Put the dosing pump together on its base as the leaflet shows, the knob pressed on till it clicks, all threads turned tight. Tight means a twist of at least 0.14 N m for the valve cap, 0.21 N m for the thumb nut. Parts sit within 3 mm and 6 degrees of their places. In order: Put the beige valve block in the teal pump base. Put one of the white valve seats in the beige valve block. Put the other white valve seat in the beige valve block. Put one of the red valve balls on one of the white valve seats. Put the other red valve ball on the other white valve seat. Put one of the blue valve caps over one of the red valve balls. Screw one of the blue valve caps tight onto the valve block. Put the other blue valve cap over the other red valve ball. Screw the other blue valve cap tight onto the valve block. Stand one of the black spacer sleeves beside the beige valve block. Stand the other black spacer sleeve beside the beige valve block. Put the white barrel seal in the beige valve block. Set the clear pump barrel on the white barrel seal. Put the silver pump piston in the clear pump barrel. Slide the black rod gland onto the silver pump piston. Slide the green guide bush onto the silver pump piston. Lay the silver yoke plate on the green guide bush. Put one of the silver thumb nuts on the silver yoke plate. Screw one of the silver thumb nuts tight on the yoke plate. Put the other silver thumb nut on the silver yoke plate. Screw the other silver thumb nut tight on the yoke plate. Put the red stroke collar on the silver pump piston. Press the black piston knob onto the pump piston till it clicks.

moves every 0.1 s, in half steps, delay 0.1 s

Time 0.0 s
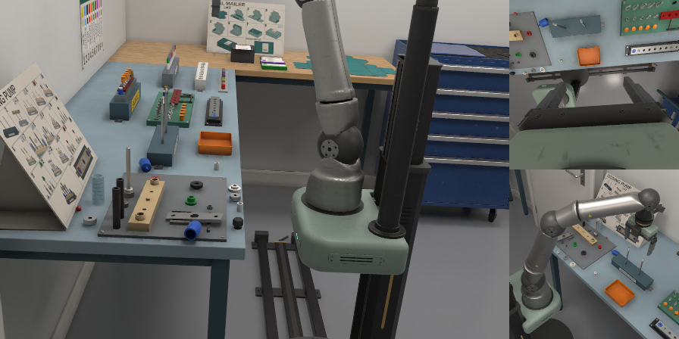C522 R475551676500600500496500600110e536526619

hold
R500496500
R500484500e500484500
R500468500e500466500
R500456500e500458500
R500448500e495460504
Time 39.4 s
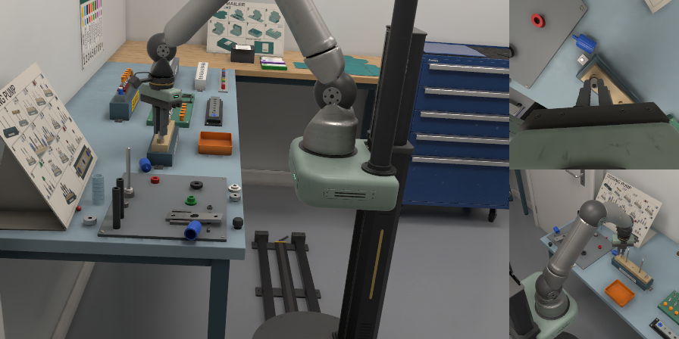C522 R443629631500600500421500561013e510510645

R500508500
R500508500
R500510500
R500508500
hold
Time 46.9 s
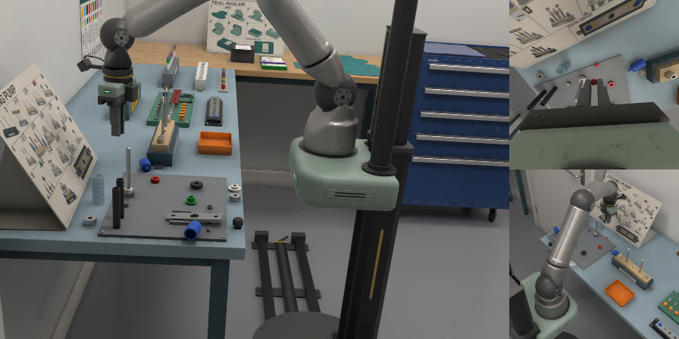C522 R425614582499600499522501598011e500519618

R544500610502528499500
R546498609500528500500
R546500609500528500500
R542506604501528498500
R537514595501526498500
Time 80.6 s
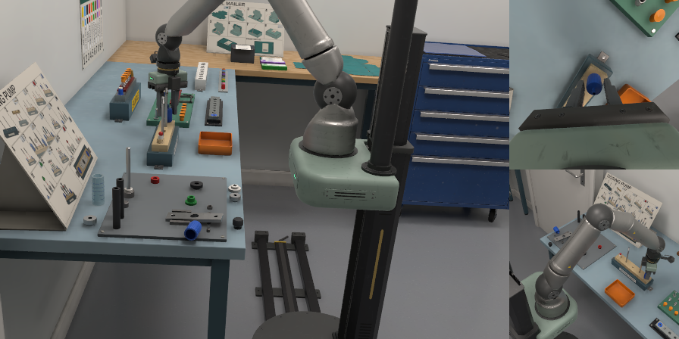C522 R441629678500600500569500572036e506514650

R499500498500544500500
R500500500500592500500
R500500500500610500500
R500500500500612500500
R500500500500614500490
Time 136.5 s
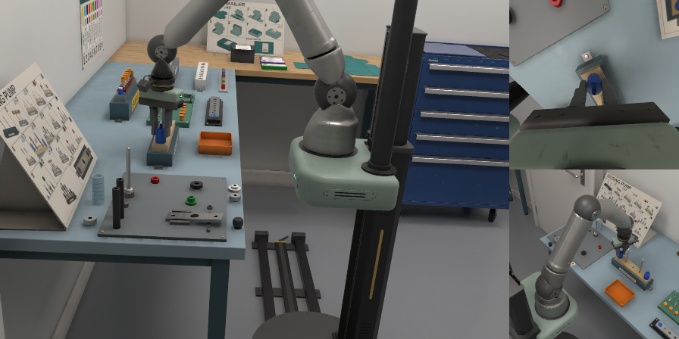C522 R443629631500600500409500541027e510510637

R500500500500564500500
R500500500500514500510
R500500500500456500509
R500500500500408500500
R500500500500390500500
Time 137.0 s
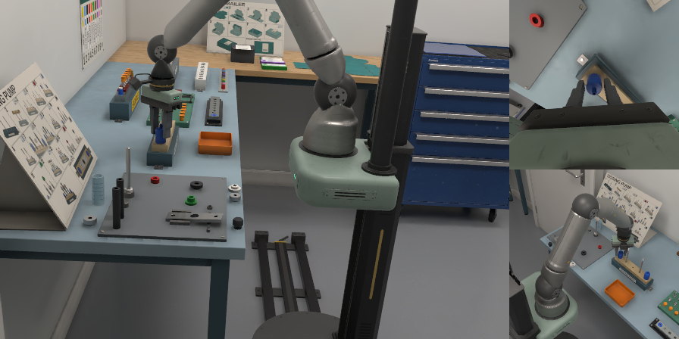C522 R443629631500600500422500562036e510509634

R500500500500388500500
R500500500500388500500
R500500500500388500500
R500500500500388500500
R500500500500396500500
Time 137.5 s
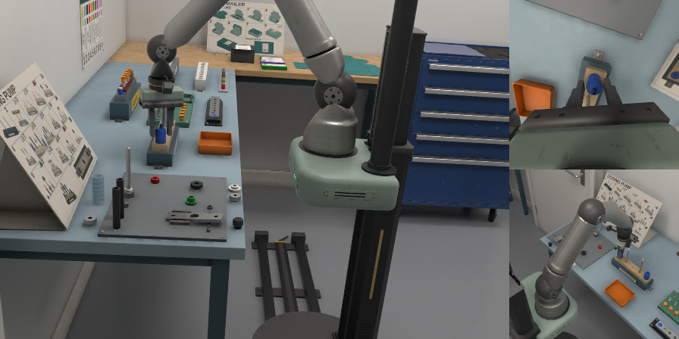C522 R443629631500600500413500451036e509510643

R500500500500436500500
R500500500500484500483
R499500498500538500500
R500500500500578500500
R500500500500594500500
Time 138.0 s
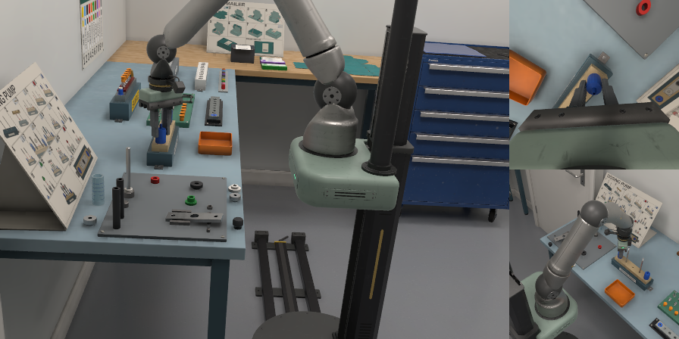C522 R443629631500600500423500436028e509511646

R500500500500596500500
R500500500500596500500
R500500500500596500500
R500500500500596500500
R500500500500590500500
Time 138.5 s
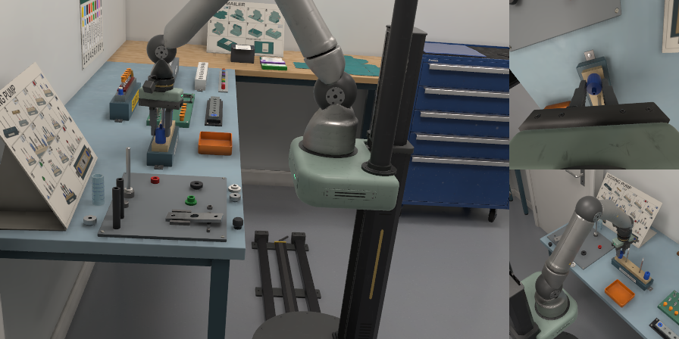C522 R443630631500600500403500523028e510510639

R500500500500556500500
R500500500500512500510
R500500500500462500509
R500500500500422500500
R500500500500406500500
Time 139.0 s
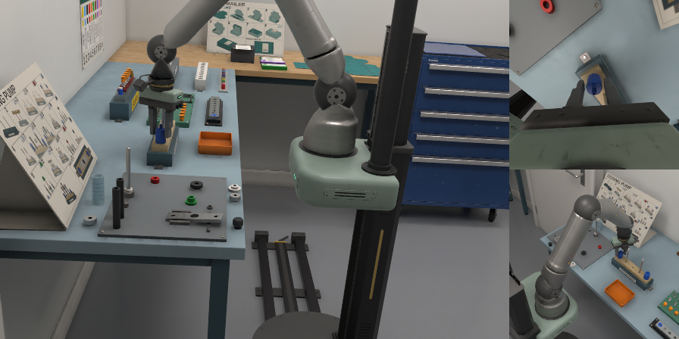C522 R443630631500600500406500535037e510510637

R500500500500404500500
R500502500500404500500
R500502500500402500500
R500500500500404500500
R500498500498412501500e499502519
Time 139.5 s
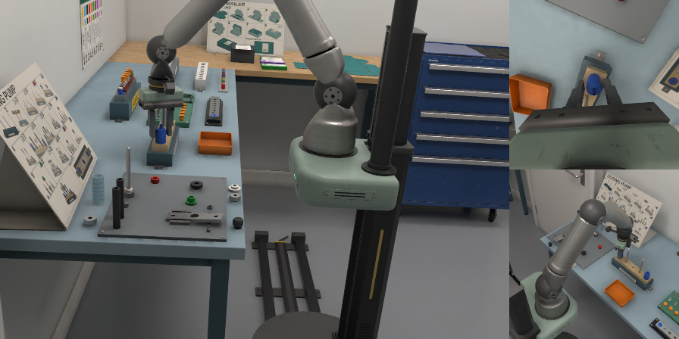C522 R443630631500600500416500446037e509511644

R501500502498446501500
R501500502500482500483
R500500500
R499500498500500500500
hold
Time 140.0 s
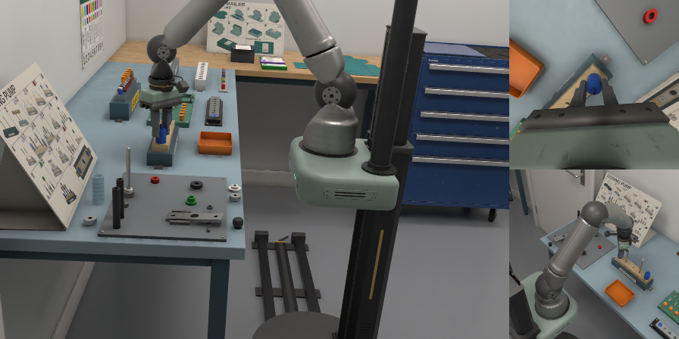C522 R443630631500600500439500421027e509511647

hold
R500500500500500500490
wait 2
R500500500500520500500
R500500500500538500500
R500500500500544500500
R500500500500546500500
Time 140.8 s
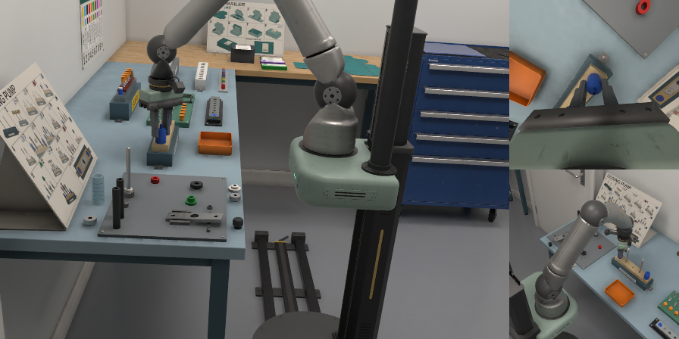C522 R443630631500600500425500434027e509511645

R500500500500546500500
R500500500500544500500
R500500500500544500500
R500500500500544500500
R500500500500544500500
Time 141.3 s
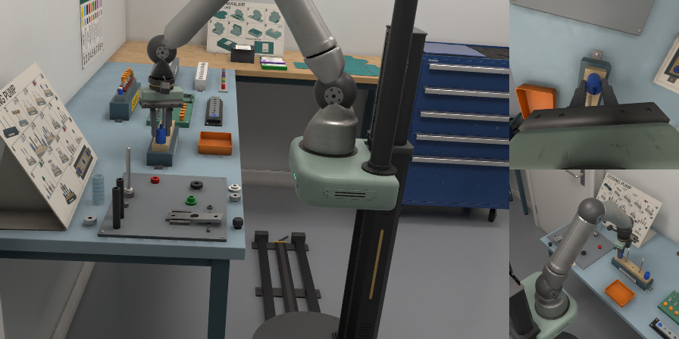C522 R443630631500600500404500472027e509510642

R500500500500546500500
R500500500500546500500
R500500500500542500500
R500500500500532500500
R500500500500496500500
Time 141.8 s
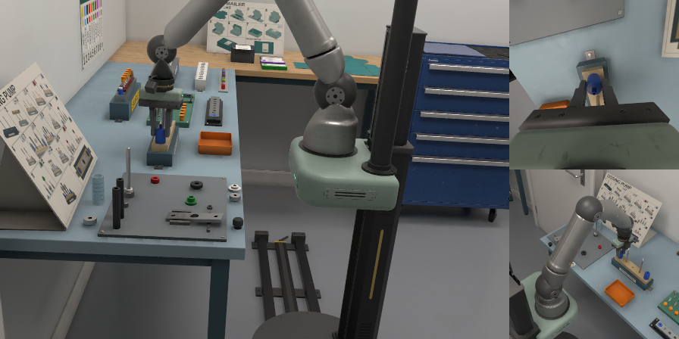C522 R443630631500600500401500510028e510510639

hold
hold
hold
hold
R498500501500512500500
R498500501500526500500
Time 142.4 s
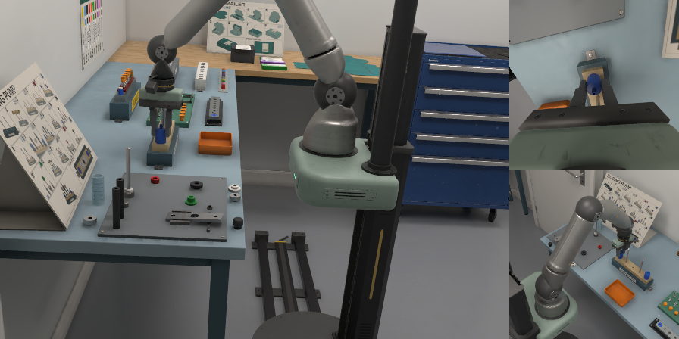C522 R443630631500600500400500507027e510510639

R500498500500532500500
R500498500500536500500
R500500500500536500500
R500500500500536500500
R500500500500534500500
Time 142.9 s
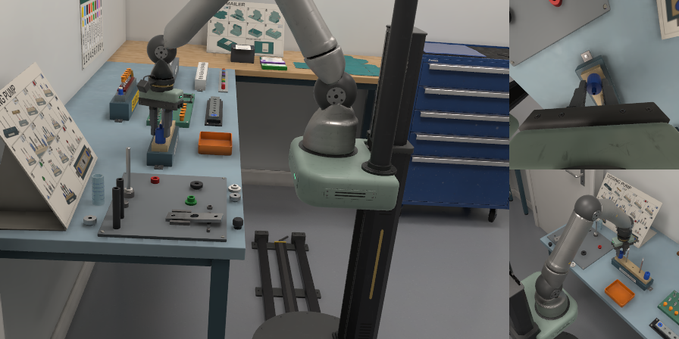C522 R443630631500600500406500534028e510510637

R500500500500534500500
R500500500500534500500
R500500500500530500500
R500500500500520500500
hold
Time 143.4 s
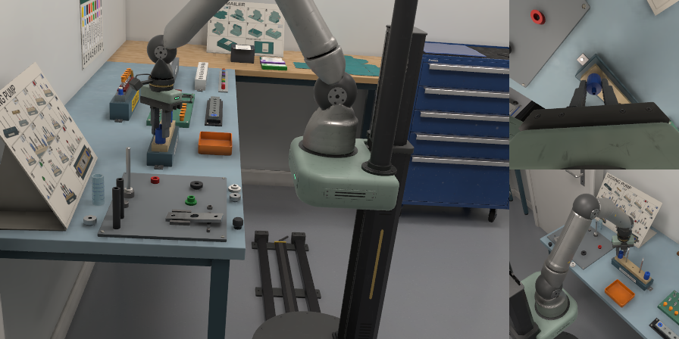C522 R443630631500600500420500560028e510510635

hold
R498500499500504500510
hold
R500500500
hold
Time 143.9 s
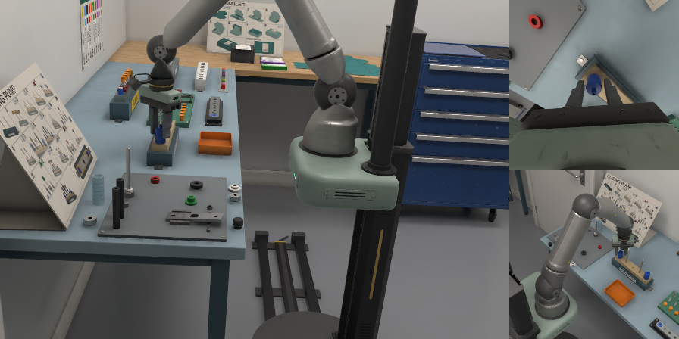C522 R443630631500600500422500563037e510510635

hold
hold
R500482500
R500460500
R501432496
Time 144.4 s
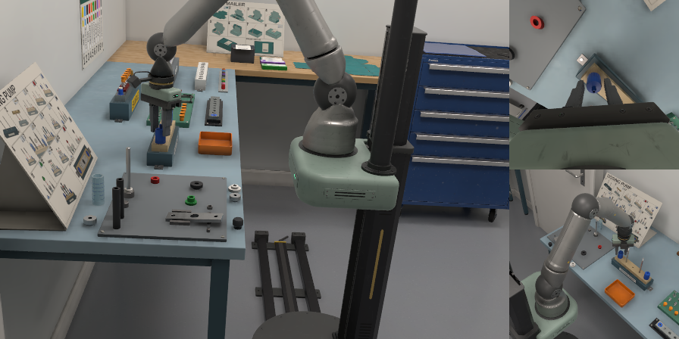C522 R443627631500600500423500563037e511509635

R500412487
R497410463500502500500
R494424437
R491450409500502500500
R492474390499504498497
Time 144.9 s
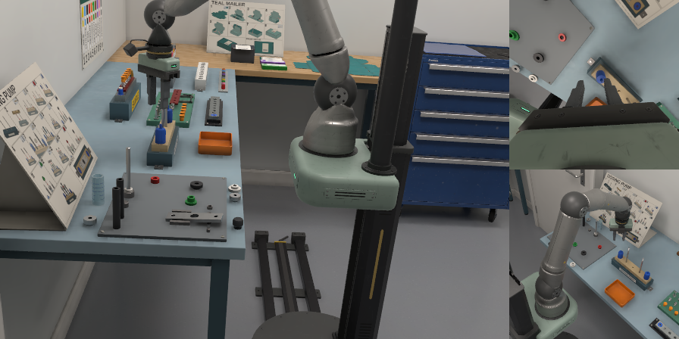C522 R442605620499600500424500564037e521504632

R491490381499506498500
R491496380500506500500
R493498379
R493498379500504500500
R491498380500506500500
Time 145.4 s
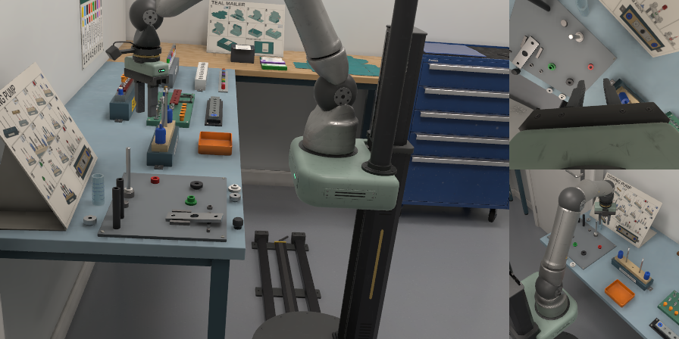C522 R440603587500600500426500568034e516507622

R491498380
R491496380498504501500
R491496380498506501497
R491498380500504500500
R491504381500504500500
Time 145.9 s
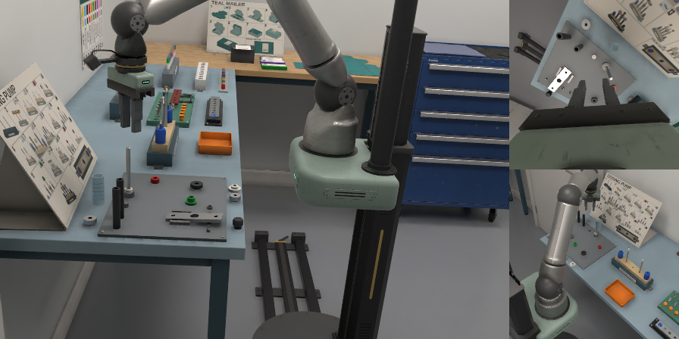C522 R437602554500600500430500571031e507516607

R493522394
R494540410498504501500
R494562437
R497574461
R499562484
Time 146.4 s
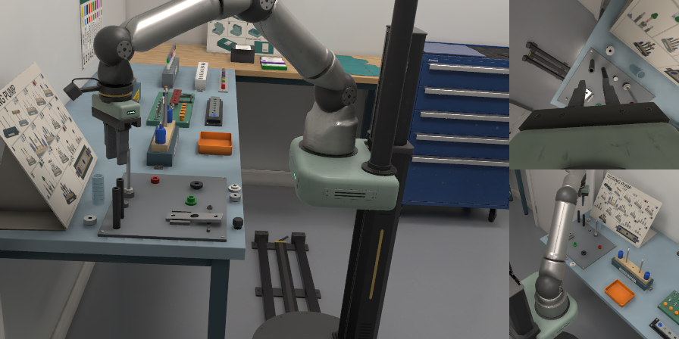C522 R435612529501600500432500573031e499531590

R499540496
R500522500
R500510500
hold
hold
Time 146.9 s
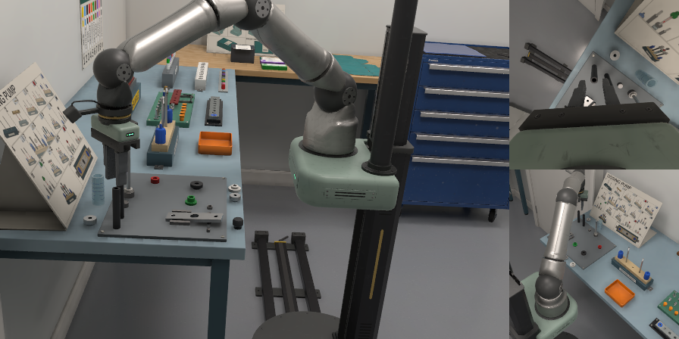C522 R435621528500600500432500573031e497535588

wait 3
R500512500501502502500
R500524500502504501500
R500536500
R500540500
R500542500
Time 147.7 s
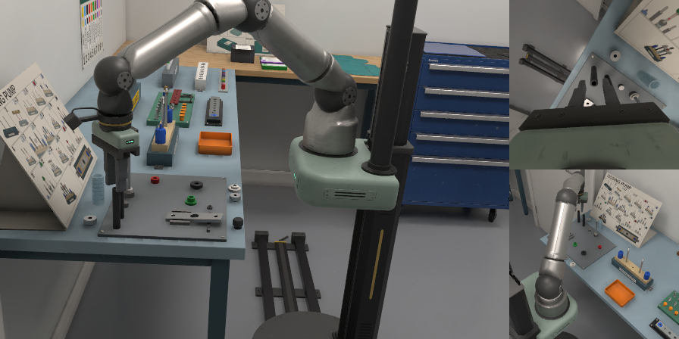C522 R435625528500600501433499575031e497537587

R500538500
R500530500
R500518500
R500508500
hold
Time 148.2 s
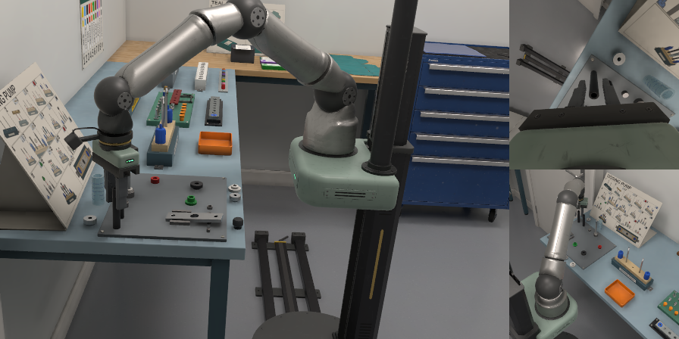C522 R435634528500600501433499575031e495540585

hold
R500500500500500500469
hold
hold
hold
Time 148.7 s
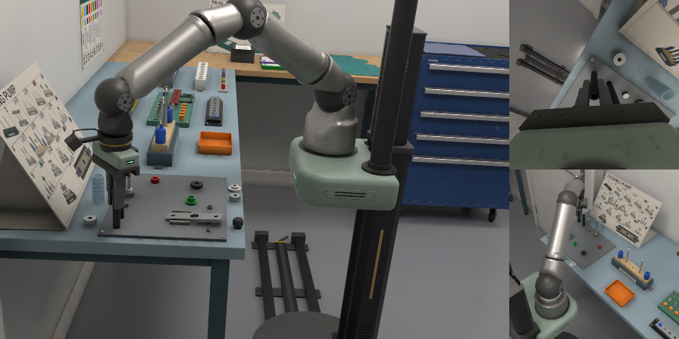C522 R435635528500600501433499575015e495540585

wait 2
R500486500
R500470500
R500456500
R500448500
R501426502
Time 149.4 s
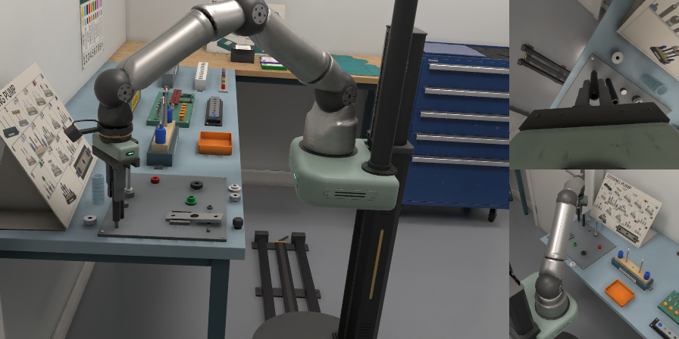C522 R435629528500600501433499575015e496538586

R501406510
R502402533
R503406558
R505426586
R507450605
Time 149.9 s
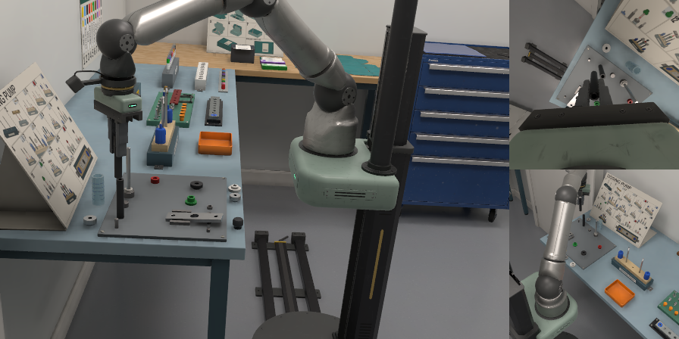C522 R435605535499600500433499575015e502527594

R508466615
R508470615
R508472617
R506474617
R506474617
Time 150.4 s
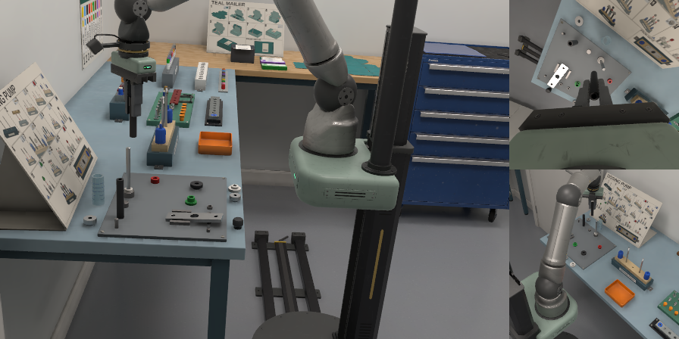C522 R438594566499600500433499575015e512511612

R508472617
R508472615
R506472617
R506474617
R508472615
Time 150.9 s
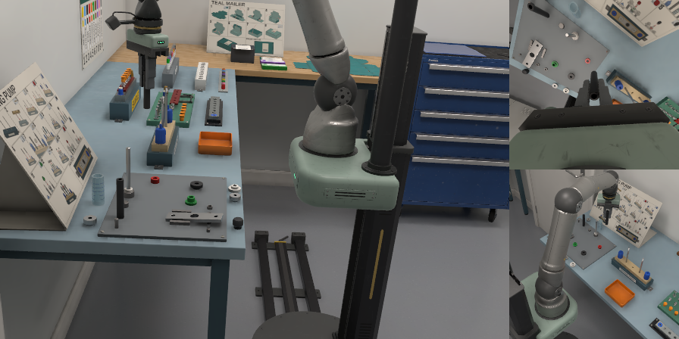C522 R440587599499600500433499575015e523503626

R508472615
R508474615
R506480609
R507492598
R504520574
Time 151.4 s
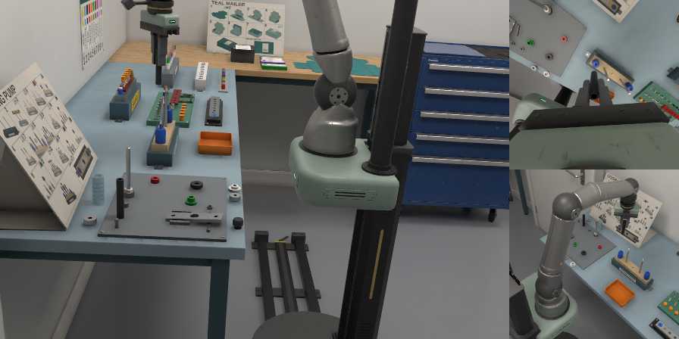C522 R442580631500600500433500575015e530500634

R502544548
R501546523
R502534508
R501520502
R500512500
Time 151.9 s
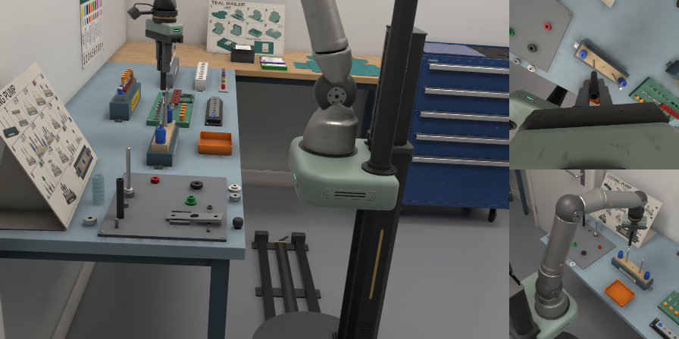C522 R443588643500600501433499574015e529501636

hold
R499500498
hold
hold
hold
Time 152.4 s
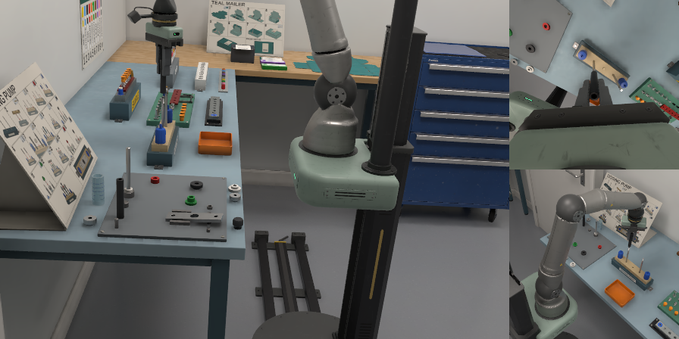C522 R443590642500600501433499575015e528501636

R500502500
R500506500498498499500
R500510500
R498510501
R500508500
R500508500
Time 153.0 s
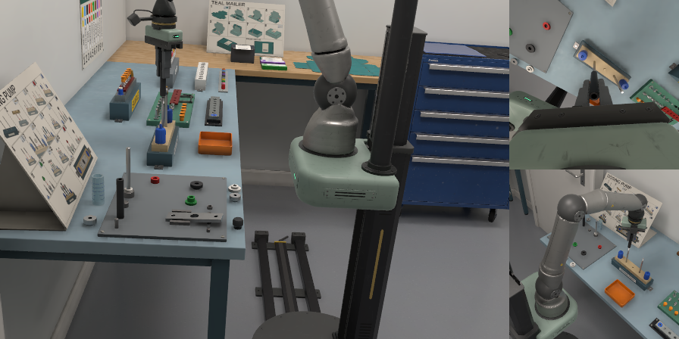C522 R443592642500600500433501574015e527501637

R500508500
R500508500
R500508500
R500510500
R500512500
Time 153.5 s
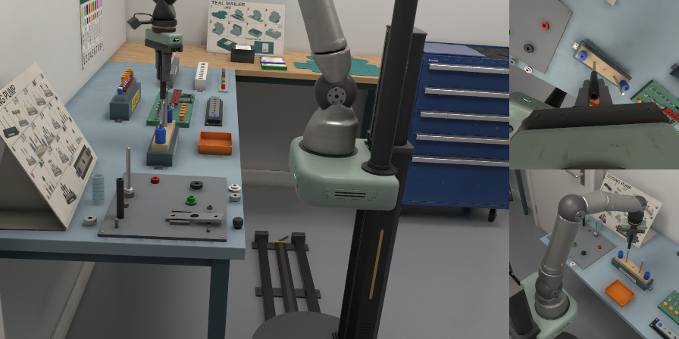C522 R443594643500600500433500574015e526501637

R500510500
R500510500
R500510500
R500510500
R500510500
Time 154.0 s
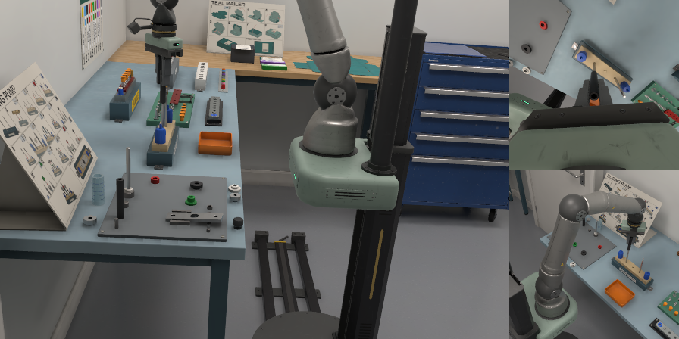C522 R443597643500600500433500574015e525502637

R500500500
hold
hold
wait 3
R497500497
R497502497
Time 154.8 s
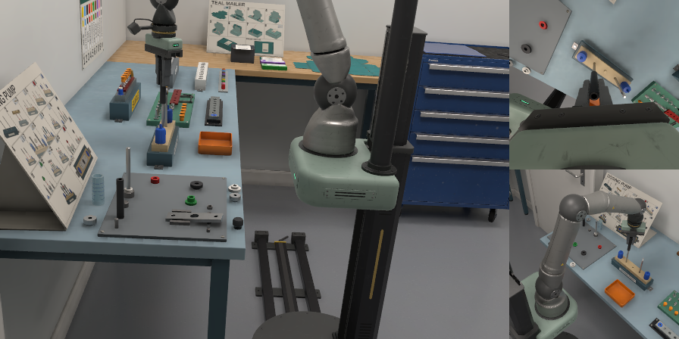C522 R443597643500600500433500574015e525502637

R500502500
R501502504
R502502499
R498502494
R498500499
